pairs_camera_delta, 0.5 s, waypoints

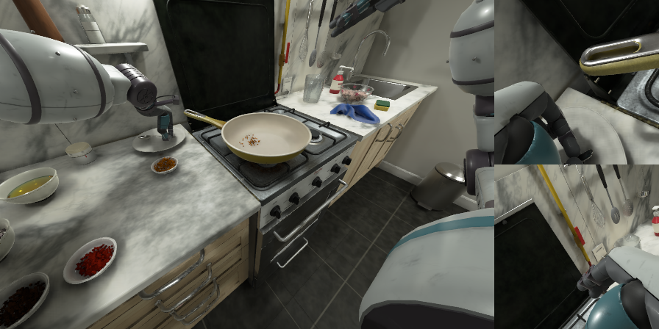R 248 -378 441, -80 31 52, 29 -56 78, 119, tips 21 -14 152, 30 130 154, 6 130 155. L -318 -110 673, -5 78 62, 21 61 -76, 0, tips 24 -46 133, 28 -67 135, 9 -55 83. Camera 362, 0 -77 -64

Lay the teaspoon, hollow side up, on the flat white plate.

R: position x=-1 y=+0 z=+1 rotation rx=-0.1 ry=+0.0 rz=+0.0 | L: position x=+0 y=+3 z=+3 rotation rx=-0.1 ry=+0.0 rz=+0.0 grip=+1 thumb thumb_x=+0 thumb_y=-3 thumb_z=-1 index index_x=+1 index_y=+4 index_z=-2 middle middle_x=+0 middle_y=+0 middle_z=+0
